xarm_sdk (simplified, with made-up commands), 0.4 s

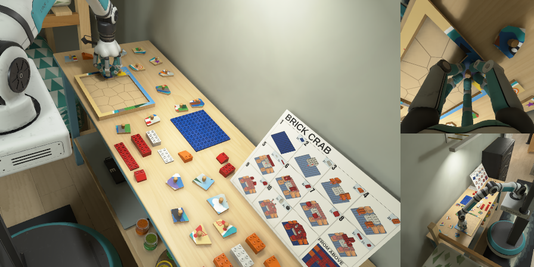R 480 503 41, 0 0 -100, 99 -15 0, 24, tips 0 -20 146, 19 -6 146, 12 17 146, -11 16 147, -17 -5 147. Base. Camera 66 -612 792, 50 55 -67, 82 -55 16
arm.set_servo_cartesian([479.8, 503.1, 41.0, -179.7, 0.0, 81.6])
arm.set_gripper_position(128)
arm.move_thumb(0.0, -19.5, 146.5)
arm.move_index(18.8, -6.2, 146.2)
arm.move_middle(12.5, 17.2, 146.3)
arm.move_ring(-10.7, 15.7, 146.6)
arm.move_little(-16.7, -5.2, 146.8)
base.move(0.0, 0.0, 0.0)

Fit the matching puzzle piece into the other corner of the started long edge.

arm.set_servo_cartesian([479.8, 496.1, 73.8, -179.9, 0.5, 80.1])
arm.set_gripper_position(269)
arm.move_thumb(0.0, -31.9, 146.4)
arm.move_index(32.0, -10.6, 146.2)
arm.move_middle(20.3, 27.6, 146.2)
arm.move_ring(-19.0, 25.4, 146.3)
arm.move_little(-31.4, -9.9, 146.6)
